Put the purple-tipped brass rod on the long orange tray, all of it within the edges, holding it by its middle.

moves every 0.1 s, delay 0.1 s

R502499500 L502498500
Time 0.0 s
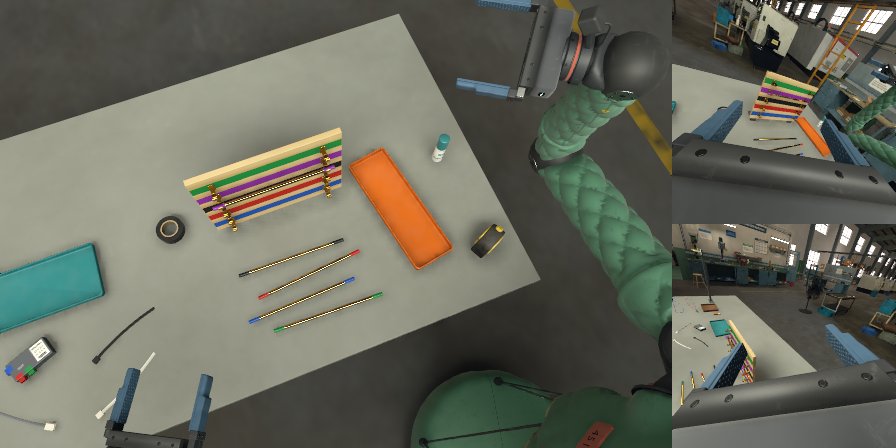C571 R545644368405512529523462589110e628755379 L437684255511512599597477492110e464735094

L503499503500498499500
L507500509500496498500
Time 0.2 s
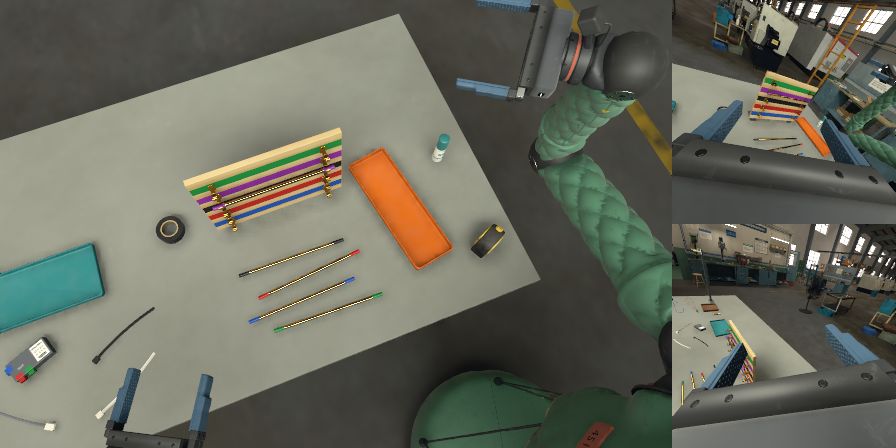C571 R545644368405512529523462589110e628755379 L437684255511512599597477492110e464735094

L512501517500492495500
R501499500 L518502526500488492500
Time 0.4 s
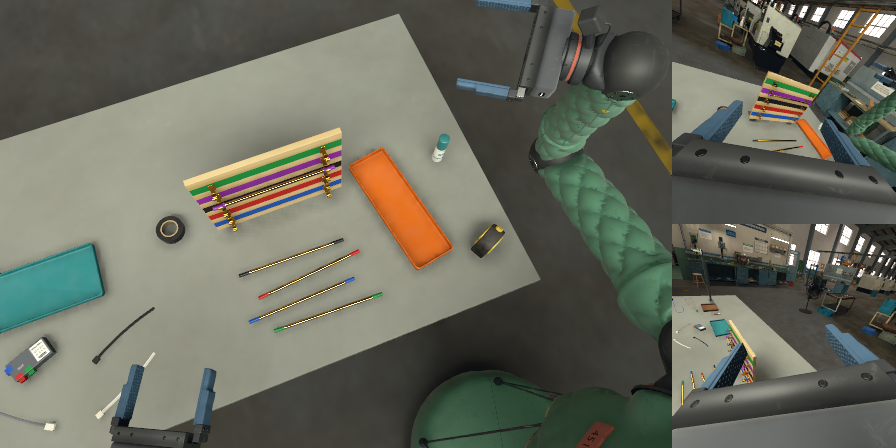C571 R545644368405512529523462589110e628755379 L438684258508512599597474496110e464734094

L522502530501487492500
L525503532501487492500
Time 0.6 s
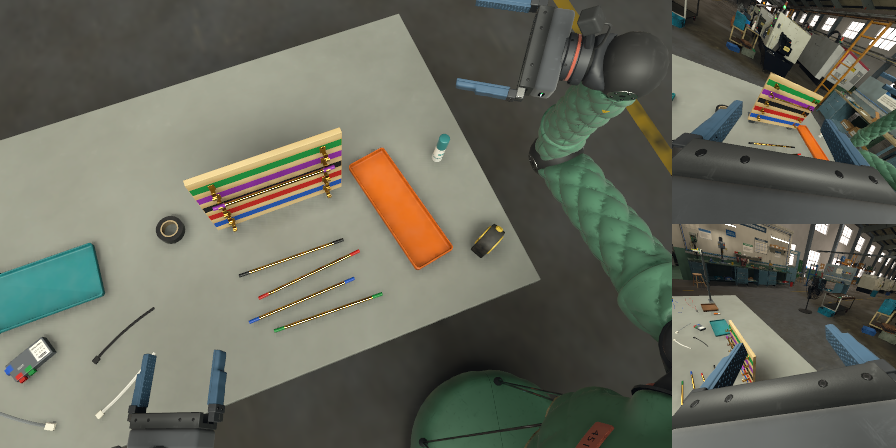C571 R545644368405512529523462589110e628755379 L442685264499512599595468505110e463731095

L525503532500487491493e486521541
L529503535500485490500
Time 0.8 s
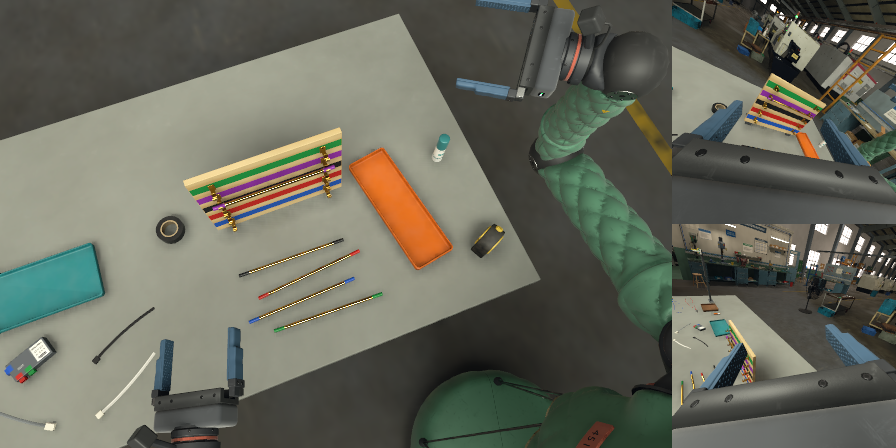C571 R545644368405512529523462589110e628755379 L446686269493511599593464511110e460730099

L531504538501484490486
L532502538501484490500
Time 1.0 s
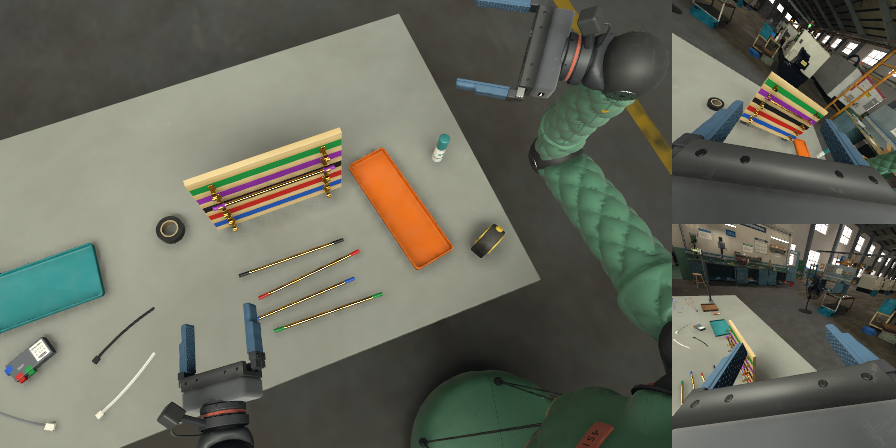C571 R545644368405512529523462589110e628755379 L453687278481513597587456523098e457737111

R502498499 L533502539501484489491e495539585
L533503538501484489500e499532587
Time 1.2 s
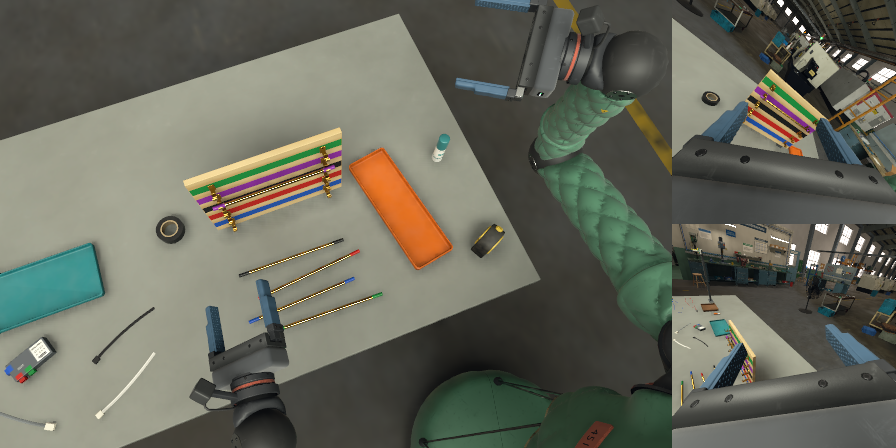C571 R545644368405512529523462589110e627755379 L460688286471514595580449532088e455746127

L532503537501484490490e504526587
L532503535501484490500e508520587
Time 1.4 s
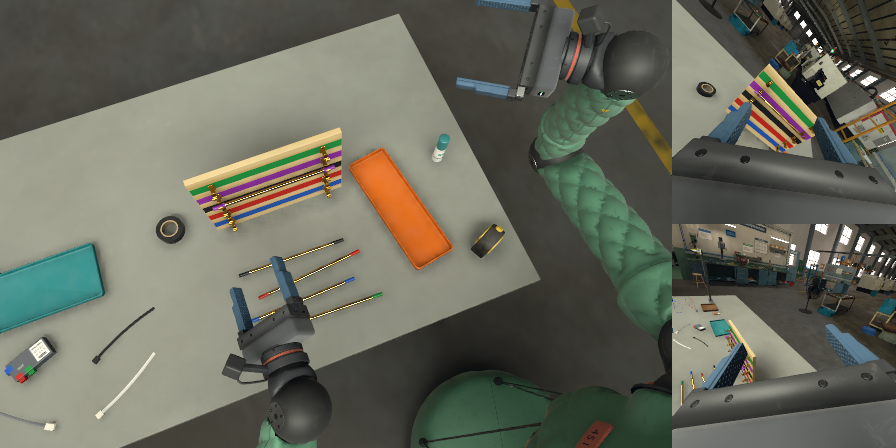C571 R545644368405512529523462589110e628755379 L466689295462516591572443540078e455753145

L530503533500484490490e510514581
L521503523500489493500e507503554
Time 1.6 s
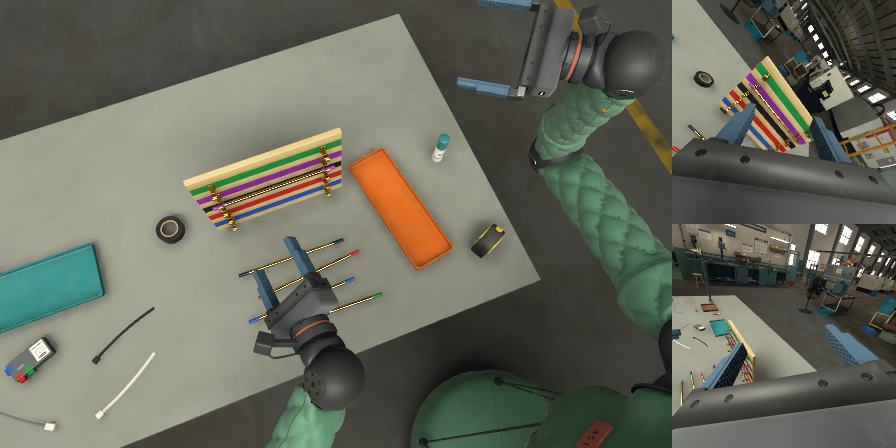C571 R545644368405512529523462589110e628755379 L473690302452518586562438548068e456757164

L515501516500492495500e491476523
L510501510500494496500e477449501
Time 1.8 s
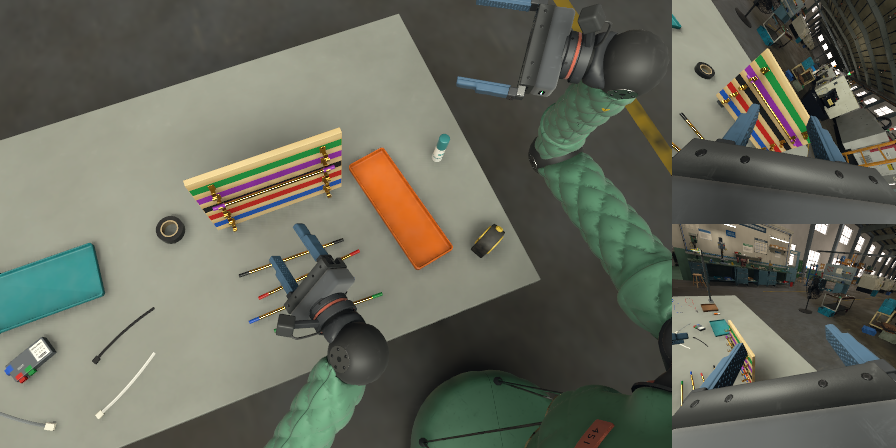C571 R545644369405512529523462590110e628755379 L477691307447521582555435552067e458758176

R500497497 L509500509500494497500e476442499
L510502511500494496491e483450507
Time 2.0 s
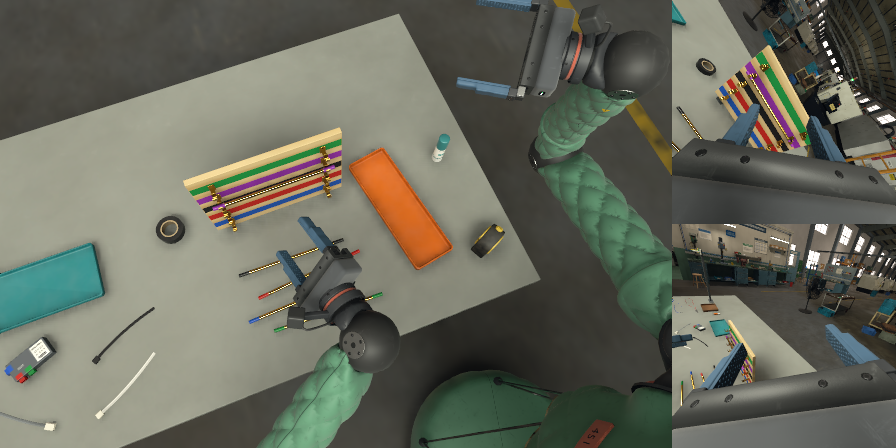C571 R545644368405512530523462589110e627755379 L479691310444522580551433554067e453747177

L514503518500491494500e488449523
R501499499 L519504525500488491492e494449540
